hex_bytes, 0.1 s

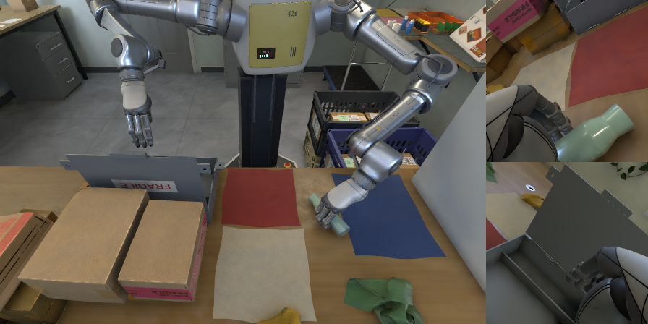R -297 464 632, 0 100 0, 16 0 -99, 104, tips 9 -10 133, 25 112 135, 7 113 135, -11 113 131. L 261 658 446, 0 100 0, 90 0 44, 36, tips 14 -23 134, 25 -75 135, 6 -76 135, -11 -76 131. Base. Camera 682, -1 69 72, 100 1 0

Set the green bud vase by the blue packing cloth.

8008008008008008000008008008008008008008008008008008008007F881B79F7FC8077CACA2800800800800800800800800800800800800800800800
